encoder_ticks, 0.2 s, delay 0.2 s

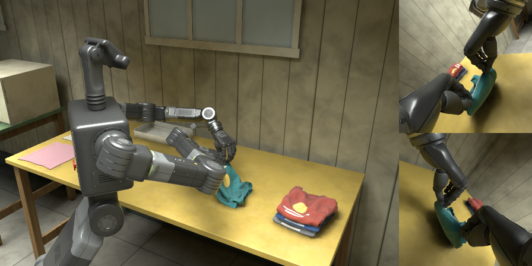R joints 65 0 -87 97 15 -114 102, 444 65 133, 23 -9 -97, 91 -33 24, 0, tips 12 45 123, 21 45 124, 2 51 127, -13 47 121, -27 49 109. L joints 63 41 -66 79 111 -59 -60, 522 130 133, 4 -23 -97, -16 96 -24, 0, tips 16 -38 125, 22 -51 126, 4 -47 124, -12 -47 122, -28 -49 109. Torso joints 336. Base. Camera -106 -1220 905, 33 86 -39, 93 -36 -2
2789,2044,1053,3155,2216,755,3212,0,12,45,123,21,45,124,2,51,127,-13,47,121,-27,49,109,2767,2518,1293,2941,3312,1380,1367,0,16,-38,125,22,-51,126,4,-47,124,-12,-47,122,-28,-49,109,336,0,0,2048

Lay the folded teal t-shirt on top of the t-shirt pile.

2781,2036,1048,3146,2210,757,3216,0,21,81,100,18,24,112,6,35,118,-13,48,122,-27,50,109,2758,2523,1295,2943,3313,1382,1358,0,22,-83,99,17,-25,112,5,-39,119,-12,-48,122,-28,-50,109,336,0,0,2048
